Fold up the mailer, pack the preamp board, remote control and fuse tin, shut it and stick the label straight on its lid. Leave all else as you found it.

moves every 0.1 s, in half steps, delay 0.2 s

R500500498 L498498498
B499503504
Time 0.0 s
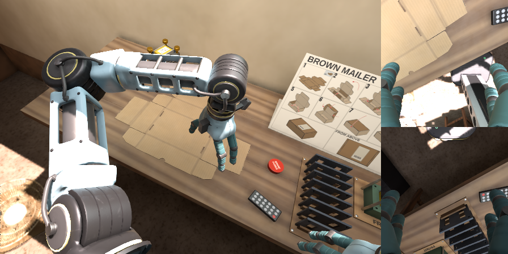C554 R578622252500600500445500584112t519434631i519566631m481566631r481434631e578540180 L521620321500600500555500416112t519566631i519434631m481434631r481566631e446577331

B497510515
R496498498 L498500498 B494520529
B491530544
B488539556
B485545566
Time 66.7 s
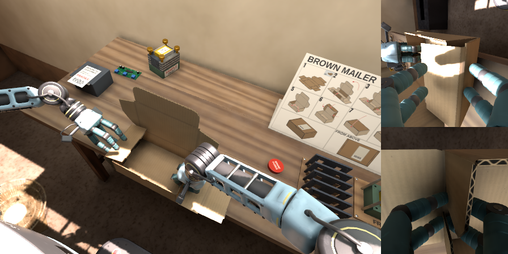C554 R507667314486598516412480542000t518499625i519512627m481507625r481494624e558582251 L450647336571562465445579527049t518536631i519471630m481470631r481532631e343604322

L521502490509500515500t500493499i500507499m500507499r500491499
L521502490509500515500t500494499i500506499m500506499r500492499
L519504489509500515500t500495500i500505500m500505500r500492499e524496520
R500516496500500500500 L517504489509500517500t500496500i500504500m500505500r500492499
L515506491509500517500t500496500i500504500r500493499
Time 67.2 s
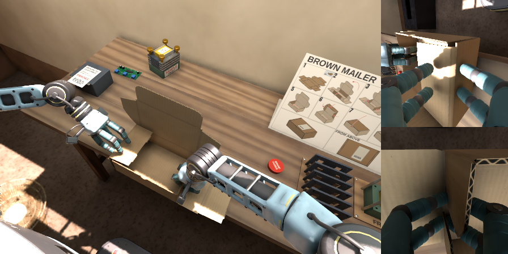C554 R507667314485598516412479542000t518499625i519512627m481507625r481494624e559582250 L453647335563571469436570532030t518526630i519480629m481478629r481524630e347604326

L509506493509502517500t500496499i500504499m500504499r500492499
L506506496507502515500m500504499
L504504496505500510500t500497500m500502500
Lt500499501i500500501m500499501r500496500
Lt500501501i500499501m500497501r500497500
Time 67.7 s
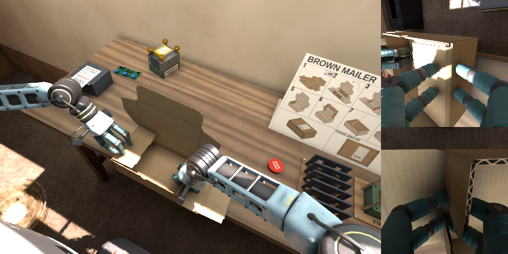C554 R507667314485597516412479542000t518499625i519512627m481507625r481494624e559582250 L454649334554580474429560536022t518522629i519484629m481483629r481521630e351603329

Li500498501r500498500
Lt500502500i500497501m500497501r500499500
Lm500497501
L506508496502502506500t500501500i500499500m500499500r500499500
L510518495507502517500t500499500i500502500m500501500r500499500
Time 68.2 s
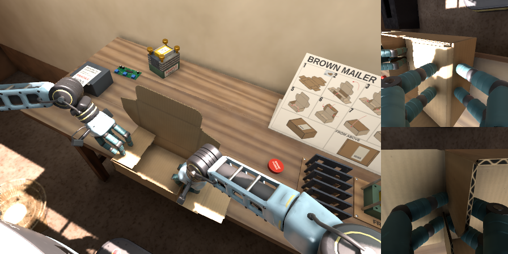C554 R507667314485597516412479542000t518499625i519512627m481507625r481494624e559582250 L454649334553581475427559536025t518523630i519482630m481480630r481522631e351603329

L517528493514502531500t500501500i500500499m500500499r500501500
L519532491522502546500i500499500m500499500
L521534490528502556500
L521538490531500561500i500499500m500499500
L519538491533500559500
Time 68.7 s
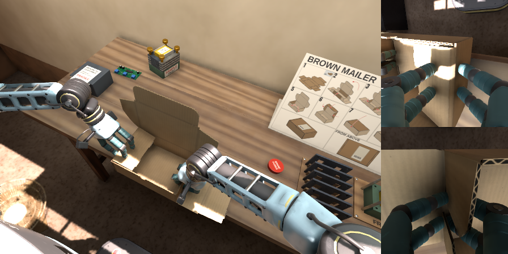C554 R506667314485598516412479542000t518499625i519512627m481507625r481494624e559582250 L456653333537591481419542541028t518526631i519481630m481480630r481526631e362604335

L515538493532500555500t500498500r500496499
L506534496525500544500t500499500i500499501r500497499
L496526502t500495499i500505499m500505499r500491498
L483516507t500491498i500511497m500512497r500485496
L475508510500500498500t500488497i500516495m500516495r500482495
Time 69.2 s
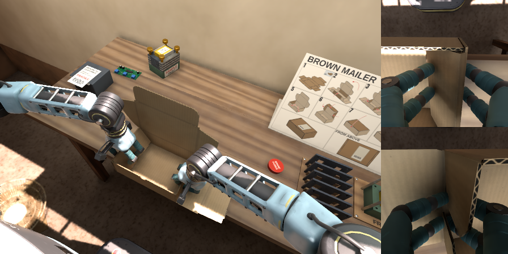C554 R507667314485597516412479542000t518499625i519513628m481507625r481494624e559582250 L457660333500600500411500545032t518528631i519479630m481479630r481528631e382604341

L473504512t500494498i500510497m500509497r500489497
L475500512498500496500t500498500i500505499m500504499r500494499
L479496510498500498500t500508503i500485504m500485504r500511504
L483494509i500482504m500482504r500512504
L487496507i500483502m500483503
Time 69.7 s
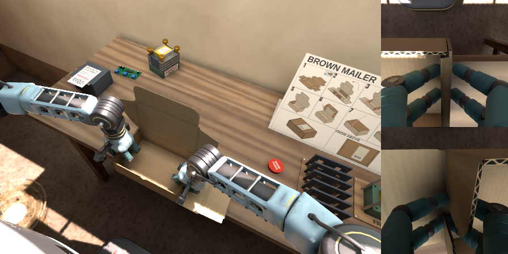C554 R507667314484597516412479542000t518500625i519513628m481507625r481494624e559582250 L453661335500600501411500545015t518518629i519487629m481487628r481514628e376604340

L494498504i500489500m500489501
Lm500494500r500501500
Li500499500m500498500
R500500500500500500500 Li500502500m500501500
Li500504500m500503500
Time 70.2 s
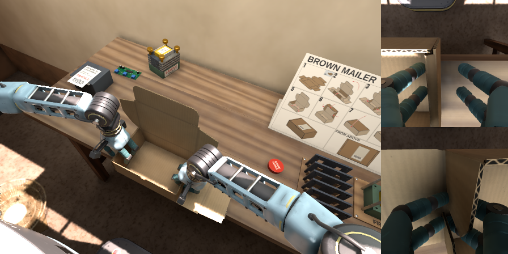C554 R507667314485597516412479542000t518500625i519513628m481507625r481494624e559582250 L451661336500600500411500545042t518525631i519467631m481467632r481525631e374603339

Li500505500m500505500
Li500506500m500506500
Li500507499m500506499
Li500507499m500506499
Lm500506499
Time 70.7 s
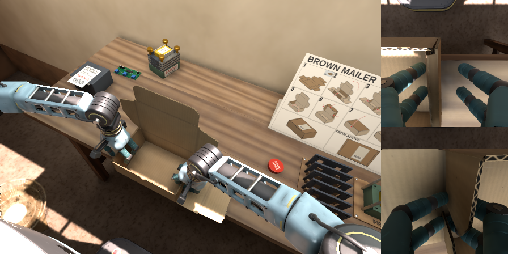C554 R507667314484597516412479542000t518499626i519513628m481508626r481494624e559582250 L451661336500600500411500545039t518525631i519470632m481470632r481525631e374603339

Li500506499m500506499
hold
Li500505499m500505499
hold
hold
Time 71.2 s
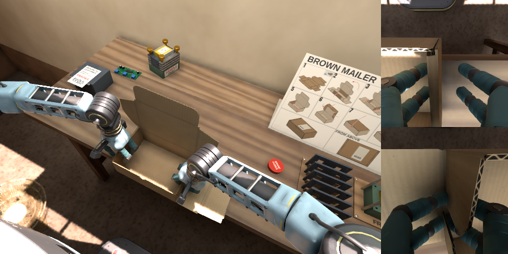C554 R507667314484597516412479542000t518499626i519513628m481508626r481494624e559581250 L451661336500600500411500545034t518525631i519475631m481475631r481525631e374603339

Lm500503499
Lt500504500i500499500m500498499r500505500
R500508498 L492498501t500516500i500484500m500484499r500516500
R500512496 L486498505t500527500i500468499m500468499r500528500
R498514496 L479498506i500467498m500466498
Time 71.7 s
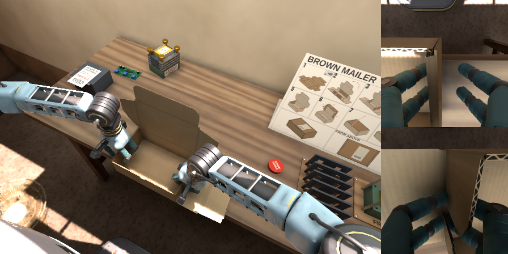C554 R507667314484597516412479542000t518499626i519513628m481508626r481494624e559582250 L451661336500600500411500545037t518527631i519475631m481474631r481527631e374603339

R498516496498500500500 L479498508i500472496m500472496
L479500508i500482496m500489498r500506499
L479500510i500491497m500503501
R498516496 L479500510i500503501m500509503
L481500511i500511503m500511503
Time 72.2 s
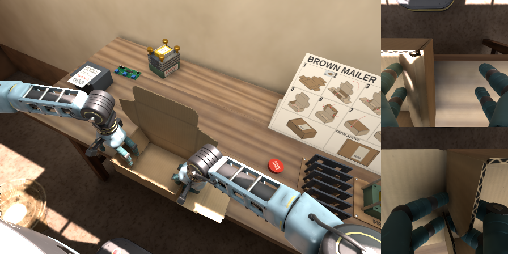C554 R507667314484597516412479542000t518499625i519513628m481508626r481494624e559582250 L447660338501600500411500545101t518553631i519435628m481437628r481552631e370603338

L483500509i500512503m500510503
L485498507m500510502
Li500506501m500510502
L492496503i500505501m500509501
hold
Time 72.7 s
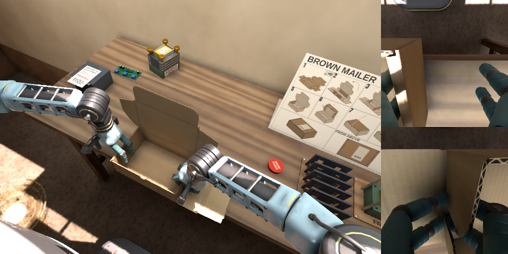C554 R507667314484597516412479542000t518499625i519513628m481508626r481494624e559582250 L444660339500600500411500545093t518553631i519444630m481445631r481553631e367602337

L494498502i500504501m500508501
Li500504501
Li500505501m500508501
L496498502
hold
L496500502i500506501m500509501
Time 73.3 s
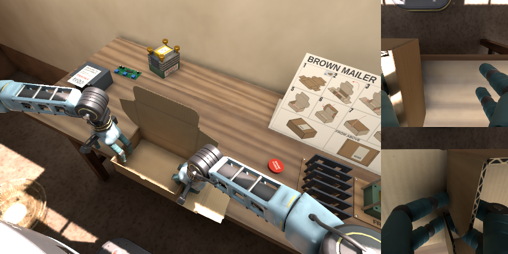C554 R507667314484597516412478542000t518500625i519513628m481508626r481494624e559582250 L443660340500600500411500545091t518553631i519445631m481446631r481553631e367602337

L496506502
L496514502
L496516502
L496518502i500506502
L496520502
L494520502
L494520502i500506501
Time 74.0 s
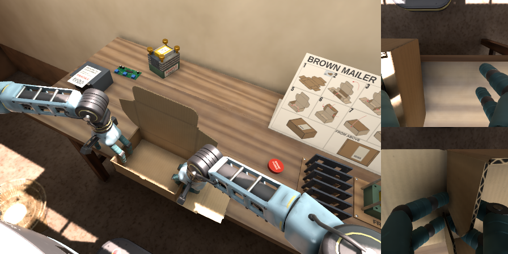C554 R507667314484597516412478542000t518500625i519513628m481508626r481494624e559582250 L443662340501600500411500545090t518553631i519446631m481447631r481553631e367603337

L494520504500500502500
hold
L492516503
hold
Lm500506502
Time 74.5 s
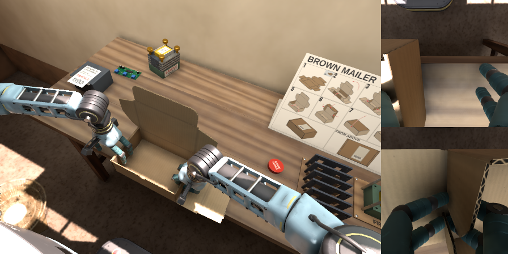C554 R507667313484597517412478542000t518500625i519513628m481508626r481495624e559582250 L444663339502600500411502545089t518553631i519447631m481448631r481553631e366603337

hold
Lm500506502
L492518503
L490520503
L490524505m500506501
L488526505
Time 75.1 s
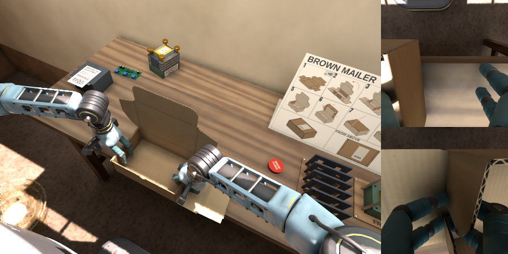C554 R507667313484597517412478542000t518500625i519513628m481508626r481495624e559582250 L444664339502600500411502545090t518553631i519447631m481447631r481553631e366604337

Li500506502
hold
L490514503
L492500503m500507502
L496492500i500508503
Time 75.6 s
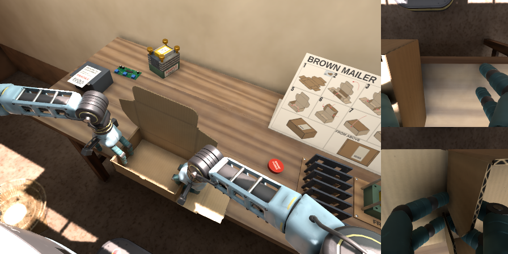C554 R507667313484597517412478542000t518500625i519513628m481508626r481495624e559582250 L444664339503600499411503545091t518553631i519445631m481447631r481553631e366604337

L502484498i500508502
L515482493
L525482488
L531486482m500503501
L534488481i500501500m500501500
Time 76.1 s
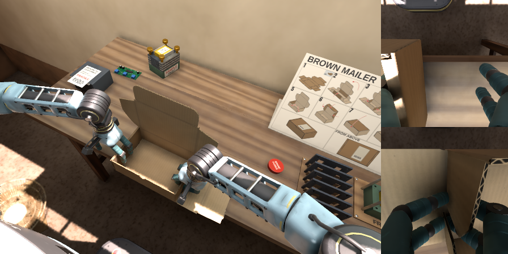C554 R507667314484597516412479542000t518499626i519513628m481508626r481495624e559582250 L445661339500600500411500545085t518553631i519451632m481451632r481553631e369603338

L523492486m500499500
L513496491i500497499m500496499
Li500496499m500495499
Li500496499
Li500496499
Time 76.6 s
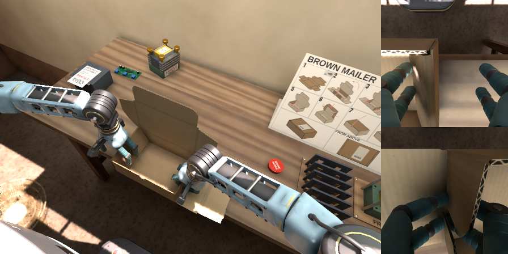C554 R506667314484597516412479542000t518499626i519513628m481508626r481495624e559582250 L450660336500600500411500545087t518553631i519450632m481449632r481553631e373603339

hold
hold
Li500500499
Li500501500
L498504500504500504500
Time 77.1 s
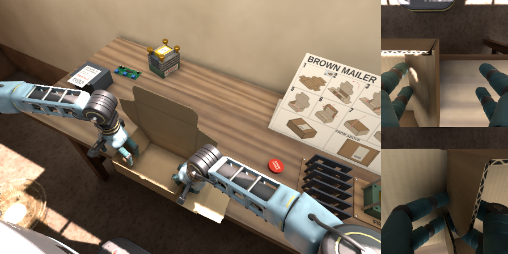C554 R507667314484597516412479542000t518499626i519513628m481508626r481495624e559582250 L450660336500600500411500545090t518553631i519447631m481447631r481553631e373603339

L496512502509500515500
L492518503512500523500m500500499
L487520507512500525500
L485516509510500521500
L481512509507500515500
L479506510
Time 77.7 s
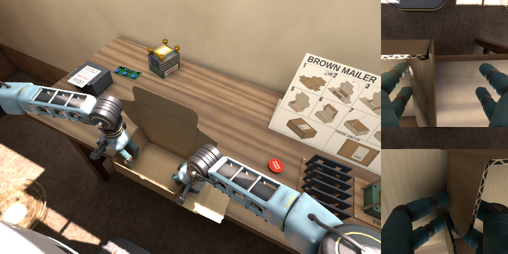C554 R507667314484597516412479542000t518499626i519513628m481508626r481495624e559582250 L448662337489599506411488545090t518553631i519447631m481446631r481553631e378604340

L479502508
L481498509m500501501
L485496507
L488496505i500502501m500502501
L490496505m500503501
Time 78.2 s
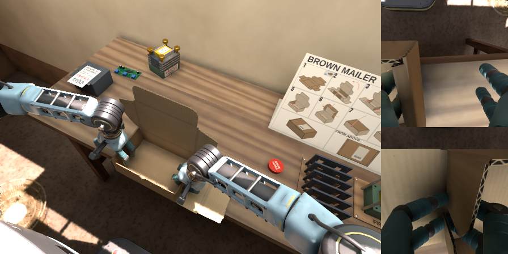C554 R507667314484597516412479542000t518499626i519513628m481508626r481495624e559582250 L444663339485598508412483544091t518553631i519446631m481445630r481553631e376603340

Li500503501
L494498504i500504501m500504501
Li500505501m500505501
Li500506501m500506501
hold
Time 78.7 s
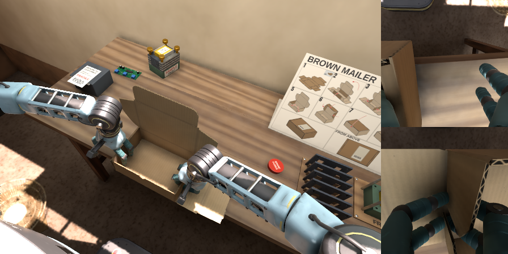C554 R507667314484597516412478542000t518500625i519513628m481508626r481495624e559582250 L443662340484598508412482544092t518553631i519444631m481444631r481553631e376603340

Li500507501m500507501
hold
L494500502497500492500i500508501m500508501
L492500503493500485500i500508501m500508501
L490502503490500479500i500509501m500509501e455496488
L490504505488500477500e451492488
L492508505491500481500e459496489
L492510505493500487500
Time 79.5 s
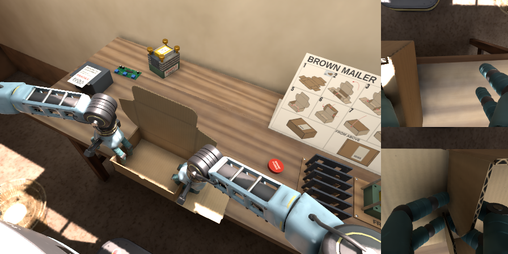C554 R506667313484597516412478542000t518500625i519513628m481508626r481495624e559582250 L443663340493600504411492545090t518553631i519447631m481447631r481553631e370603338

L492510503
L492514503
L490516505
L490518505
L490518505
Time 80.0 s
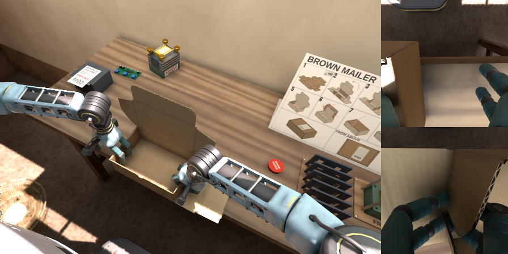C554 R507667313484597517412478542000t519500625i519513628m481508626r481495624e559582250 L443664340498600501411498545088t518553631i519448631m481448631r481553631e367603337

Li500505502m500505502
hold
Li500505502m500505502
hold
hold
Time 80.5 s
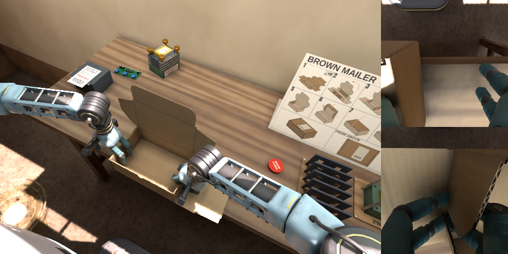C554 R507667313484597517412478542000t519500625i519513628m481508626r481495624e559582250 L443664340499600501411498545091t518553631i519446631m481446631r481553631e367603337

Li500507502m500507502
L490518505
L490520505i500508502m500508502
L490524505
L490526505
L490526505i500508502m500508502
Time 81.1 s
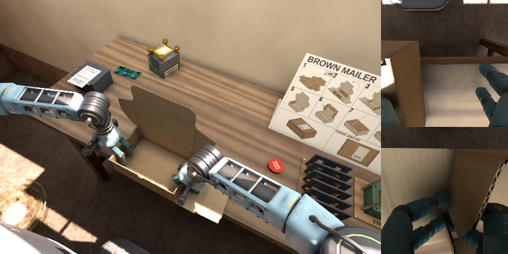C554 R507667313484597517412478542000t519500625i519513628m481508626r481495624e559582251 L443664340499600501411499545091t518553631i519446631m481446631r481553631e367603337

L490526505500498502500
L492522503i500509502m500508502
L496514502
L500506500m500508502
L506502496
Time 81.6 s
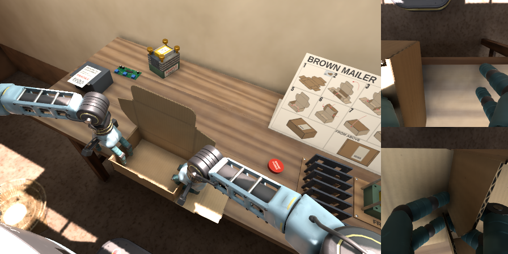C554 R507667313484597517412478542000t519500625i519513628m481508626r481495624e559582251 L443665340500600501411500545089t518553631i519448631m481447631r481553631e367603337

L510496495
L519490491500500500500i500504501
L523482488i500502501m500502501
L525476486i500499500m500501500
L521476488i500496499m500499500
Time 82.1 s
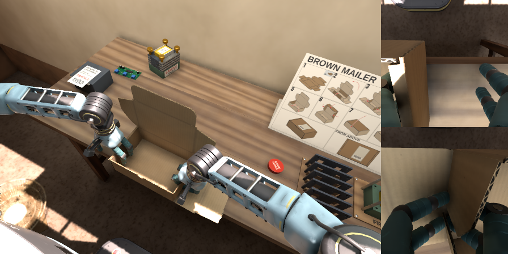C554 R506667313484597516412479542000t519500625i519513628m481508626r481495624e559582250 L446663339500600500411499545084t518553631i519453633m481453633r481553631e370603338

Li500495499m500496499
Li500495499m500495498
L502498498i500497499m500495498
hold
Lm500499500
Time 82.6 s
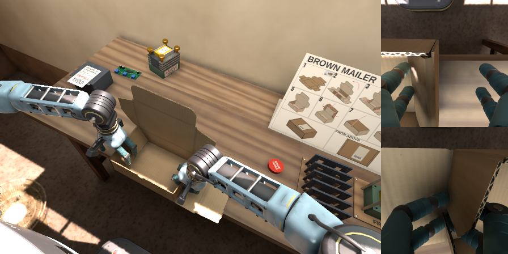C554 R506667313484597516412479542000t519500625i519513628m481508626r481495624e559582250 L448660337500600501411499545089t518553631i519448632m481447631r481553631e372603339

hold
hold
Lt500486500i500512501m500513501r500487501
Lt500469499i500519501m500519501r500481501
Lt500473501i500499500m500514501r500481501
Lt500472495m500496499r500481499
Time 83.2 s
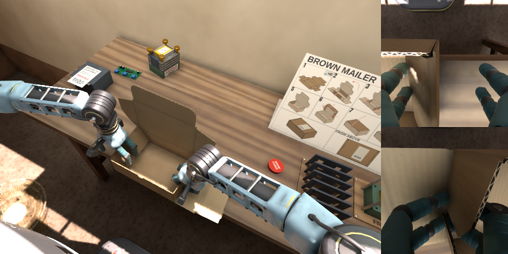C554 R506667313484597516412479542000t519500625i519513628m481508626r481495624e559582250 L448660337500600500411500545078t518545632i519451632m481451632r481547632e372603339

Lt500472491i500500499m500501499r500481498
Lt500473490i500519500m500518499r500482497
Lt500478490i500517501r500482495
Lt500481491i500516500r500483494
Lt500481488i500515499m500510499r500483493
